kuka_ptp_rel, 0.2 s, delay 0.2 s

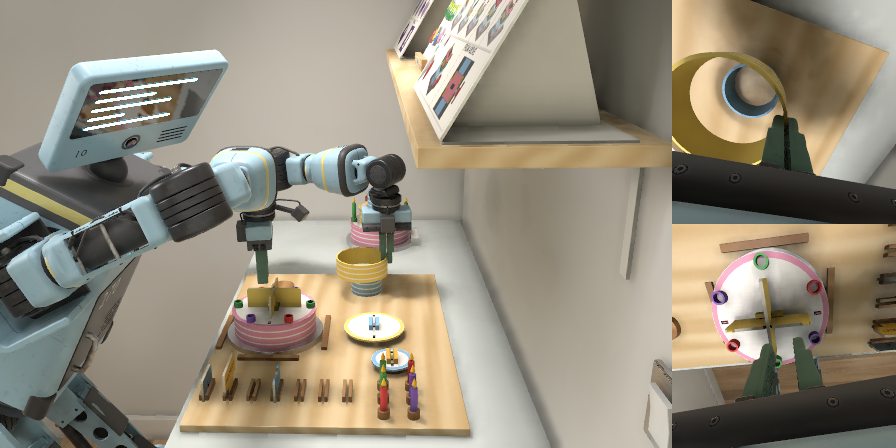R joints 145 13 -100 105 -65 81 80, 408 4 158, 0 0 -100, 12 -99 0, 22. L joints 123 24 -88 55 91 -95 -55, 662 230 105, 1 0 -100, 100 7 1, 3. Torso joints 386. Base. Camera 628 -1207 676, -5 95 -32, 100 5 -2

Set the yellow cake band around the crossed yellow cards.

R: PTP_REL {A1 -2.19, A2 6.09, A3 0.48, A4 2.82, A5 -2.53, A6 1.94, A7 -16.38}
R: GRIP(22.1)
L: PTP_REL {A1 1.23, A2 1.17, A3 1.50, A4 9.43, A5 1.46, A6 -1.73, A7 15.47}
L: GRIP(4.3)
